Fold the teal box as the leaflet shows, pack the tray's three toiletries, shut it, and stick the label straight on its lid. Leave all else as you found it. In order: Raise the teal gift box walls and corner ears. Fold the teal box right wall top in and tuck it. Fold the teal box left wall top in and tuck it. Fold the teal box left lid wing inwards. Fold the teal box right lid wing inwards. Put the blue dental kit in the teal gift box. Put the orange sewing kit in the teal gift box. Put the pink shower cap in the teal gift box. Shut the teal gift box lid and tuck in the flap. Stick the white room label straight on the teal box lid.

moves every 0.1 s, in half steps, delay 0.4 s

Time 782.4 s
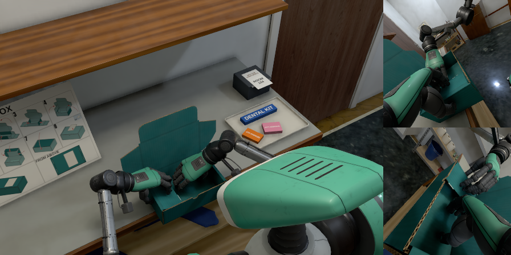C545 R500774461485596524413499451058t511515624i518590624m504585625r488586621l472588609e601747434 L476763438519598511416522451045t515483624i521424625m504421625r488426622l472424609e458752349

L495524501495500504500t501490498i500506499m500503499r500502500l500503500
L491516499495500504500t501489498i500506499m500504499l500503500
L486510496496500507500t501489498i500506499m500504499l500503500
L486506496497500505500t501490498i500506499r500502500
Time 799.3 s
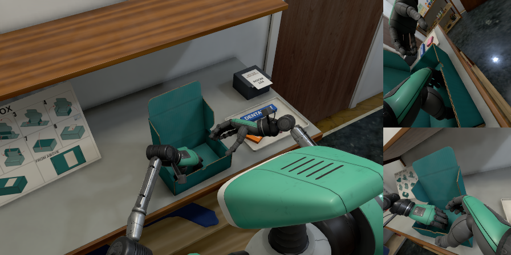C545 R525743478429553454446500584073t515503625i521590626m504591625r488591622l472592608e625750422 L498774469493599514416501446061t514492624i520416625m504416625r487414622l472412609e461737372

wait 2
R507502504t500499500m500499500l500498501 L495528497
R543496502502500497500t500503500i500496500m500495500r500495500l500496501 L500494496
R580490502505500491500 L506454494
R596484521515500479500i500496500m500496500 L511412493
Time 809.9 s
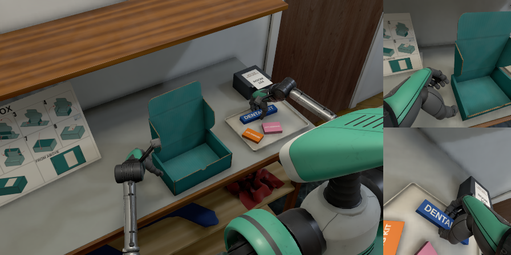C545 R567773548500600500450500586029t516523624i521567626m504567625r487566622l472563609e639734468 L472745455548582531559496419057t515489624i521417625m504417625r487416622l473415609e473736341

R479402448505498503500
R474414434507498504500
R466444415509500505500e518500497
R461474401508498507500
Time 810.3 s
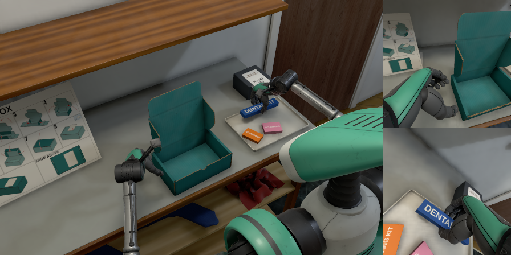C545 R566761547500600501450499586029t516523624i521567626m504567625r487566622l472563609e640731470 L472745455548582531559496419057t515489624i521417625m504417625r487416622l473415609e474736342

R459494392509498508500
R458500390509498508500
R456502389510498506500t499512497i500492498
R455502390510498506500
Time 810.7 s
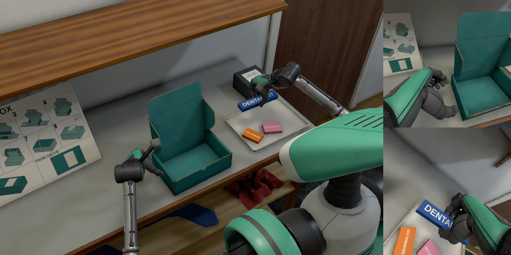C545 R560744534497600507449493586029t516523624i521567626m504567625r487566622l472563609e643729470 L472745455548582531559496419057t515489624i521417625m504417625r487416622l473415609e474736342

R452504393510498506500
R447502397509498508500
R431502413510498506500
R413502431510498506500e421514496
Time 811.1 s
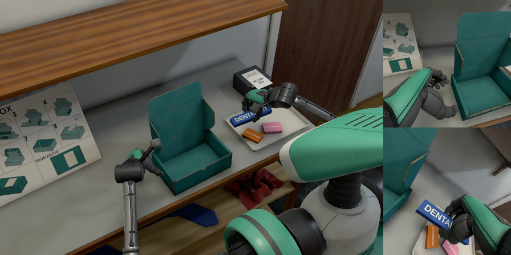C545 R552743512491599514449483584029t516523624i521567626m504567625r487566622l472563609e645735467 L472745455548582531559496419057t515489624i521417625m504417625r487416622l473415609e473736342

R398504452509498505500e409506497
R392504467509498505500e405500493
R389504476509498505500e403498487
R389504479508498507500e405492484
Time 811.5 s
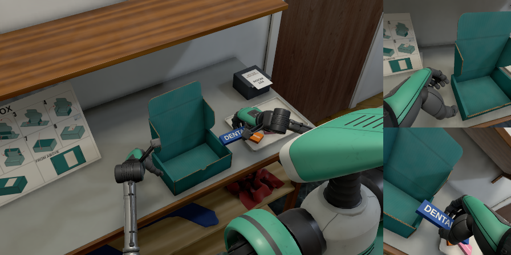C545 R540744491486597522449474582029t515523624i521567626m504567625r487566622l472563609e637740464 L472745455548582531559496419057t515489624i521417625m504417625r487416622l473415609e473736342

R395518489506500506500e417492479
R405536504504500505500e433494477
R431566522503498502500e463504480
R462588533e490514485
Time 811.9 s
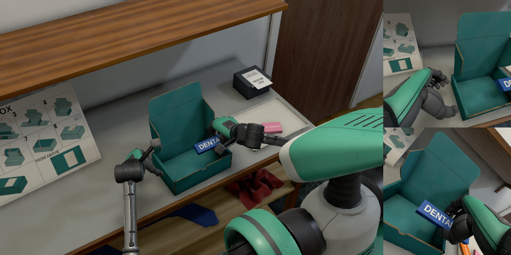C545 R518745484483594528449467580029t515523624i521567626m504567625r487566622l472563609e617741463 L472745455548582531559496419057t515489624i521417625m504417625r487416622l473415609e474736342

R483594529e505520487
R494582518e508520486
R500562507e509518489
R501540503t499509499i500494499m500499500r500499499e507512492
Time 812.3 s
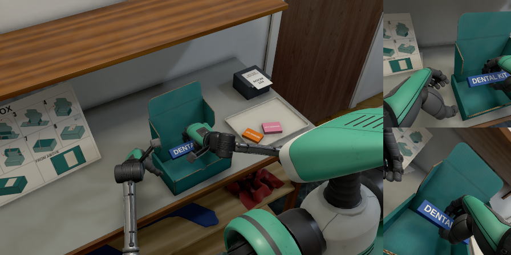C545 R498752484481593531450463578029t515523624i521567626m504567625r487566622l472563609e603740459 L472745455548582531559496419057t515489624i521417625m504417625r487416622l473415609e474736341

R502522501t500503500i500498500r500499500e503506495
Rt500499500i500501500m500501500r500501500l500501500e501502498
Ri500501500m500501500r500501500l500502500
Rt500498500i500502500m500502500r500502500l500503500
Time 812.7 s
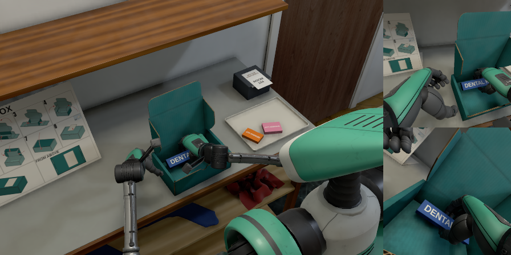C545 R496769488480593531449463578029t515523624i521567626m504567625r487566622l472563609e603743456 L472745455548582531559496419057t515489624i521417625m504417625r487416622l473415609e473737342

Rt500497500i500502500m500502500r500502500l500503500
Rt500494500i500506500m500505500r500506500l500506500
Rt500493500i500506499m500505500r500507500l500511500
Rt500493500l500510500
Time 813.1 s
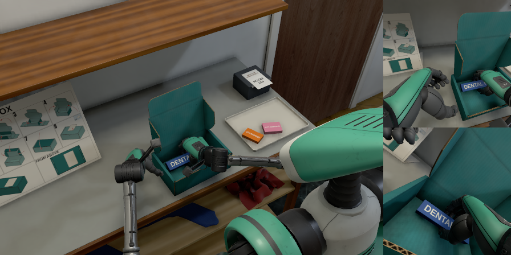C545 R496771488480593531449463578032t515522624i521569626m504569625r487568622l472564609e604744455 L472745455548582531559496419057t515489624i521417625m504417625r487416622l473415609e473736341

Rt500492501i500501500m500504500
R501494498t500492501m500504500
R504458498t500492501
R507416492t500493501
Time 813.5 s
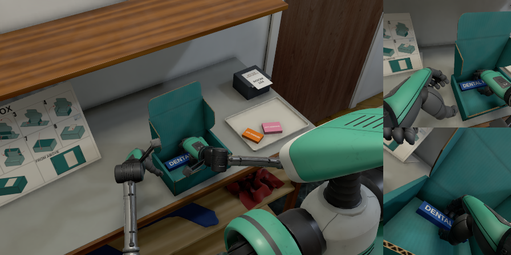C545 R496771488480593531449463578037t515521624i521574626m504572625r487573622l472571609e604744455 L472745455548582531559496419057t515489624i521417625m504417625r487416622l473415609e473737341

R513392482t500502500m501500500e493474519
R524394470t500501500i500505500m500504500r500504500l500505500e498474520
R546414473t500496500i500510500m500509500r500510500l500510500e517484522
R570438483499498497500t500489500i500515500m500514500r500515500l501511500
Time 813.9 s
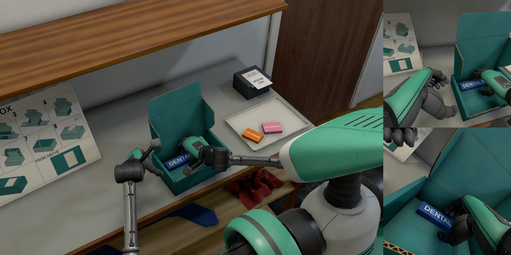C545 R496768487480593531450463578046t515514624i521575626m504576625r487576622l472577609e604744456 L472745455548582531559496419057t515489624i521417625m504417625r487416622l473415609e473737342

R592468501497496494500t500484500i500517500m500516500r500517500l501512498
R606488516496494491500t500487500i500513500m500513500r500513500l500508497
R612502522497494489500l499508497
R611504524497492489500e608496514
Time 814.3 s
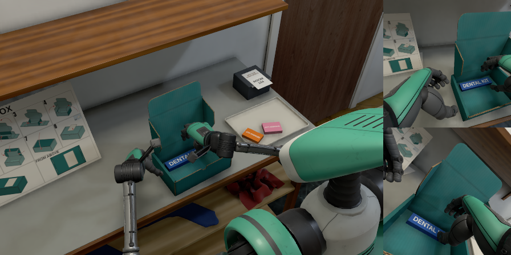C545 R501747483480593531450463578052t515513625i521580626m504580625r487580622l472583609e605739460 L472745455548582531559496419057t515489624i521417625m504417625r487416622l473415609e473736341

R607508531495492488500e609486513
R602512544495490485500l500502499
R588518563493486480500
R572522579493482477500
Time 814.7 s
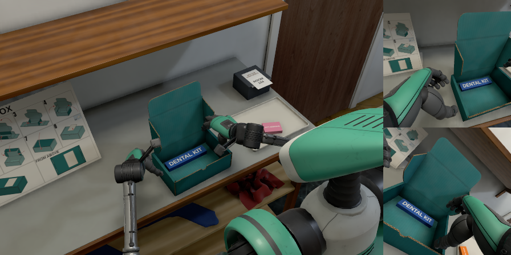C545 R522743484483594529445466576086t515497625i521598626m504597625r487598622l473594607e621741464 L472745455549582531559496419057t515489624i521417625m504417625r487416622l473415609e473737342

R557528592492480474500
R550530597490478473500
R547530597490478473500
R544526591492480474500
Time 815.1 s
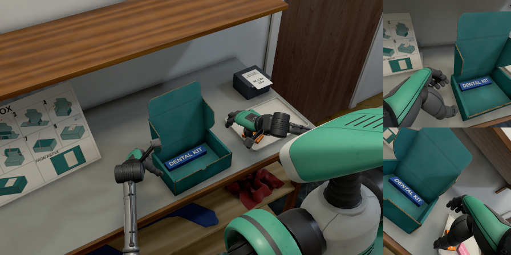C545 R543746493491596525436475572087t515496625i521598626m504598625r487598622l472597606e643737466 L472745455548582531559496419057t515489624i521417625m504417625r487416622l473415609e474736341

R529516557496488484500
R511506520
R502500501
hold
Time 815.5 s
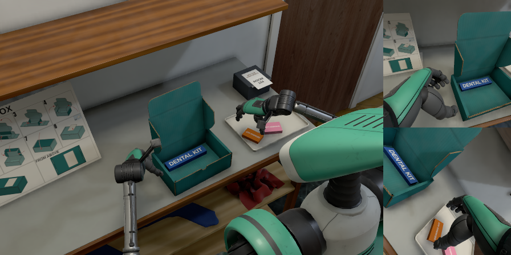C545 R554752512506598518422493563087t515496625i521598626m504598625r487598622l473597606e649731468 L472745455548582531559496419057t515489624i521417625m504417625r487416622l473415609e474736341

R500506500
R500538500
R499568502
R498570499
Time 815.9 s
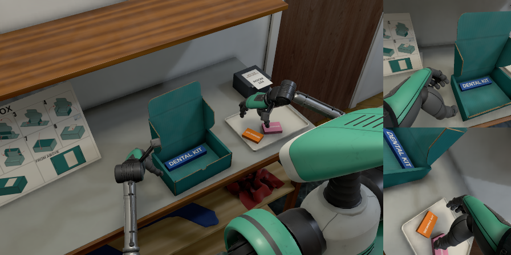C545 R558754519512598516419500558087t515496625i521598626m504598625r487598622l473597606e649729469 L472745455548582531559496419057t515489624i521417625m504417625r487416622l473415609e474736342

R500554500
R500546500
R500540500e503506495
R499526497
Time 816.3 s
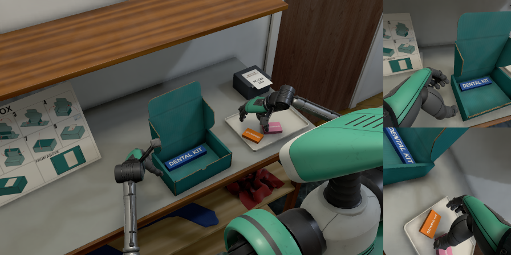C545 R558761520512598517419500558087t515496625i521598626m504598625r487598622l473597606e649731468 L472745455548582531559496419057t515489624i521417625m504417625r487416622l473415609e474736342

hold
hold
Rt500501500i500499500m500497500r500499500l500497501
Rt500503500i500497500m500495500r500496500l500495502
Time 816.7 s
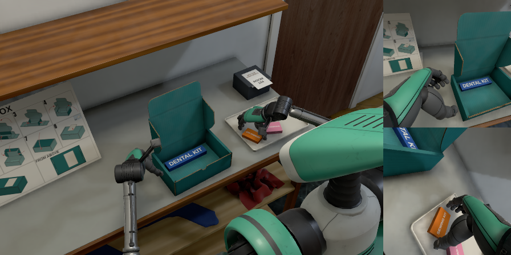C545 R558772520512598516419500558087t515496625i521598626m504598625r487598622l473597606e650734466 L472745455548582531559496419057t515489624i521417625m504417625r487416622l473415609e473736341

Rt500503500m500495500l500495502
Rt500503500i500497500m500495500r500496500l499494501
Rt500503500i500497500m500495500r500496500l499496500
Ri500497500m500495500r500496500l499497500
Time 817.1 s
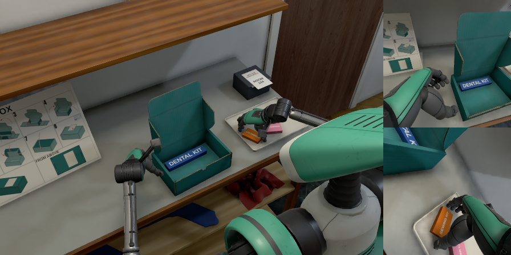C545 R558773519512598517419500558086t515496625i521598626m504598625r487598622l473596607e650734466 L472745455548582531559496419057t515489624i521417625m504417625r487416622l473415609e474736341

Rt500503500i500496500m500495500r500496500l499501499
Rm500495500r500496500l499503498
Rt500502500i500496500m500495500r500496500l499504498
Rt500499500i500496500m500499500r500496500l499508498
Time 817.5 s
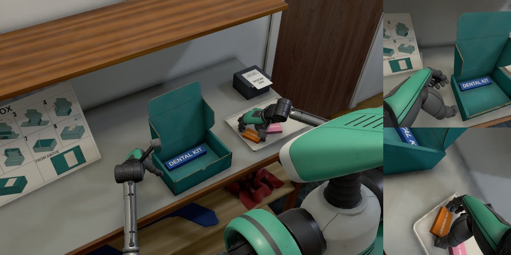C545 R558773519512598517419500558077t515500625i521595626m504591625r487593622l473585610e650734466 L472745455548582531559496419057t515489624i521417625m504417625r487416622l473415609e474736341

Rt500498500i500496500m500501500r500496500
Ri500496500r500496500
Rt500498500i500495500r500495500
Rr500495500
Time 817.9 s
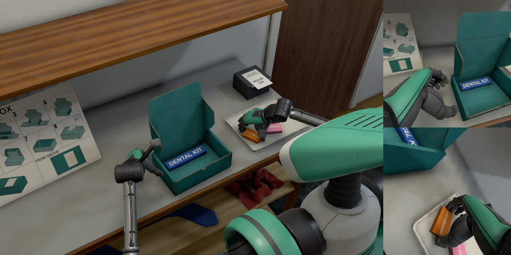C545 R558773519512598517419500558071t515502625i521591626m504586625r487588622l473582611e650734466 L472745455548582531559496419057t515489624i521417625m504417625r487416622l473415609e474736341

Rt500498500i500495500r500495500
Ri500495500r500495500
Rt500498500i500495500r500495500
Ri500495500r500494500
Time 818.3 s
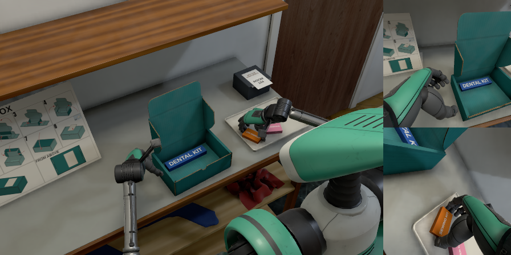C545 R558773519512598517419500558072t515500625i521588625m504586625r487583622l472590609e650734466 L472745455548582531559496419057t515489624i521417625m504417625r487416622l473415609e474736341

Ri500495500r500494500
Rt500499500i500495500r500494500
Rt500499500i501495500r500494500
Rt500499500i501495500r500494500
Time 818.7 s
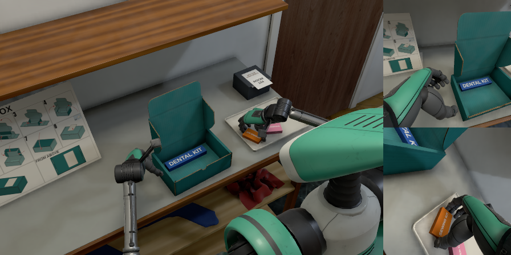C545 R558773519512598517419500558072t515498625i521584625m504586625r487576622l472590609e650734466 L472745455548582531559496419057t515489624i521417625m504417625r487416622l473415609e474736341

Rt500499500i500495500r500494500
Ri500499500r500501500
Rt500506501i500499500m500498500r500512499
Rt500511502i500497500m500497500
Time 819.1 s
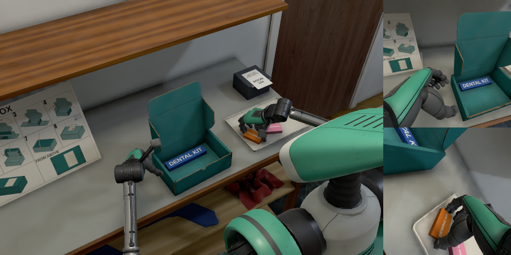C545 R558773519512598517419500558072t515496625i521580625m504586625r487569622l472590609e650734466 L472745455548582531559496419057t515489624i521417625m504417625r487416622l473415609e474736341

Rt500512501i500494499
Rr500503500
Ri500492499m500498500
Rt501508501r500499500
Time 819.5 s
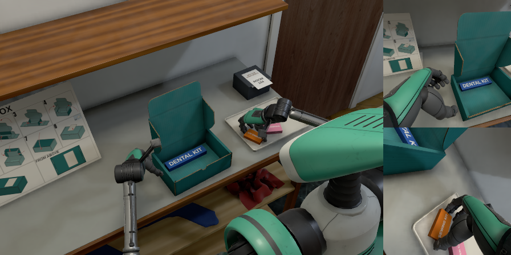C545 R558773519512598517419500558072t515495625i521578625m504586625r487569622l472590609e650734466 L472745455548582531559496419057t515489624i521417625m504417625r487416622l473415609e474736341

Rt501509501m500498500
R500496500r500498500
R500470500
R498436499500498500500i500490499
R493406491502492501500
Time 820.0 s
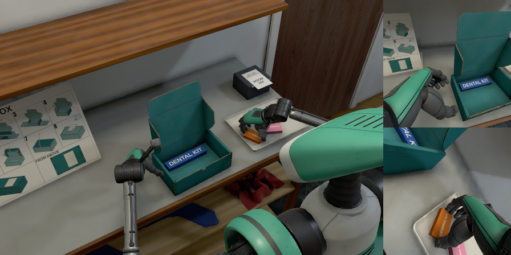C545 R558773519512598517419500558067t514499625i521579625m504582625r487577621l472590609e650734466 L472745455548582531559496419057t515489624i521417625m504417625r487416622l473415609e474736341

R491396481501486503500
R485400466499476506500
R478414450499464509500
R470444436501452510500
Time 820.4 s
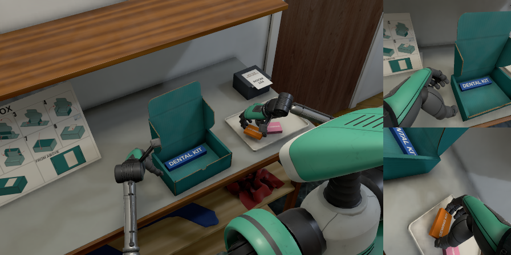C545 R558764519512598517418500558066t514499625i521579625m504582625r487575621l472590609e650732467 L472745455548582531559496419057t515489624i521417625m504417625r487416622l473415609e474736341

R464472428500444512500t502509501i499491499
R462494422499442513500
R458500422499442513500
R445504424499444513500
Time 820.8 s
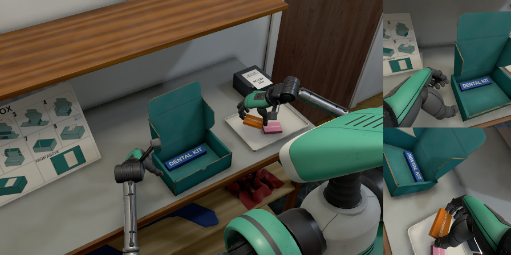C545 R554745511503598519408495540066t514499625i522579625m504581625r487575621l472590609e650727469 L472745455548582531559496419057t515489624i521417625m504417625r487416622l473415609e474736341

R429504428499446513500
R414504440498456511500
R404502451500466507500
R397500458499474506500
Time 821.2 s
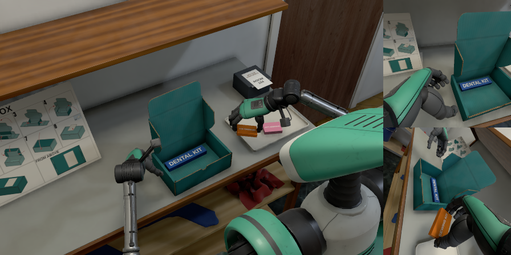C545 R545744495487598518401487499066t515499625i521579625m504581625r487575621l472590609e651728468 L472745455548582531559496419057t515489624i521417625m504417625r487416622l473415609e474736341

R395500462499476506500
R396500464500478507500e405492500
R397504465501478505500
R402516470501480505500
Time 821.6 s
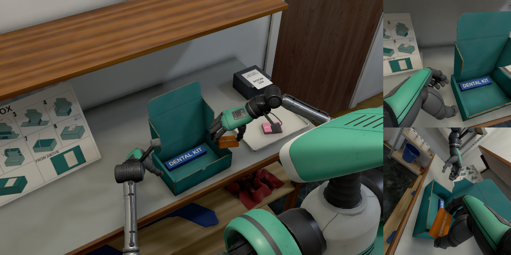C545 R526744483476596512406481470066t515499625i521579625m504581625r487575621l472590609e637732469 L472745455548582531559496419057t515489624i521417625m504417625r487416622l473415609e474736341

R410534475501482505500
R443566487
R477592500
R499596506
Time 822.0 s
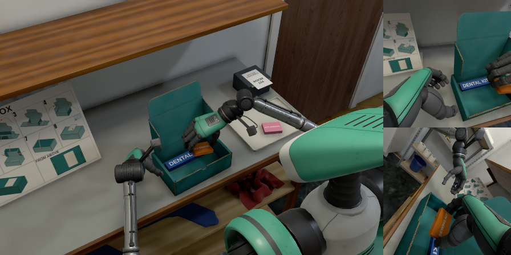C545 R504745475472596507414477455066t515499625i521579625m504581625r487575621l472590609e617731469 L472745455548582531559496419057t515489624i521417625m504417625r487416622l473415609e473736342

R502580504
R502556501
R500540500500500500500t500507501i500493500
R500520500t500502500i500498500
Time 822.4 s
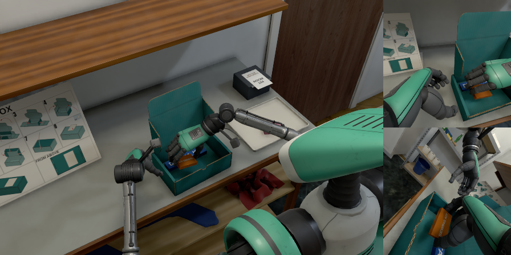C545 R494760473470595505417476450066t515499625i521579625m504581625r487575621l472590609e606734464 L472745455548582531559496419057t515489624i521417625m504417625r487416622l473415609e473736342

Rt500499500i500501500m500501500r500501500
Rt501499500m500502500r500502500l500501499
Rt501498500i500502500m500503500r500503500l500502499
Rt501497500i500502500m500503500r500503500l500504499
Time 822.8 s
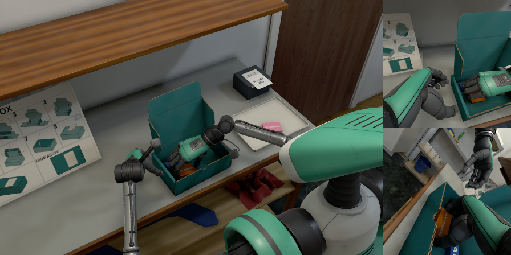C545 R494771473469595505417476450066t515499625i521579626m504581625r487575621l472590609e606738461 L472745455548582531559496419057t515489624i521417625m504417625r487416622l473415609e474736342

Rt501494500i500507500m500507500r500507500l499507497
Rt502492499i500511500m500511500r500512500
Rt502491498i500512500r500516500l500504498
Rt502493498l501500500
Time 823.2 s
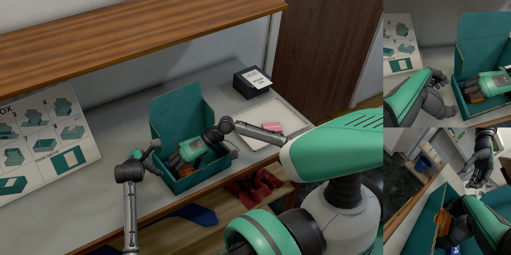C545 R494771473469595506417476450070t514497625i521581626m504584625r487577621l473589609e606738461 L472745455548582531559496419057t515489624i521417625m504417625r487416622l473415609e474736341

R502494501t502495498
R504456498
R506410494t500499500
R506384494t499504502l500501500e502460529
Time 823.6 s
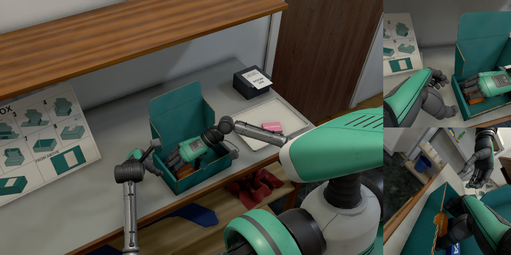C545 R494771473469595506417476450088t515490624i521594626m504594625r487592622l472596606e606738461 L472745455548582531559496419057t515489624i521417625m504417625r487416622l473415609e473736341

R511388497500502500500t499510502i500499500m500497500r500497500l500496502e503456527
R539416509498510499500t500512502i500496500m500495500r500494500e529472526
R570444523498520496500t500510501l500497501
R595478532498528496500t500510500i500496500m500495500r500496500l500498501
